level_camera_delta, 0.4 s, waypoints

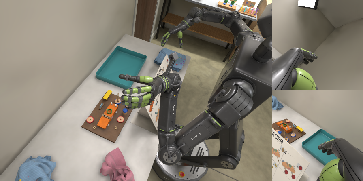R 298 647 893, -2 91 -41, -100 0 4, 96, tips 15 -12 123, 21 106 124, 4 106 125, -13 107 122, -28 104 102. L 6 396 334, -99 -14 -7, -13 40 91, 96, tips 15 12 123, 21 -106 124, 4 -106 125, -13 -107 122, -28 -104 102. Base. Camera 963, 8 78 62, 99 -11 0

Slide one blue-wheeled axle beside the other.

R495501498500500499500t500500500i500500500r500500500 L494503498500500500500 B547585527
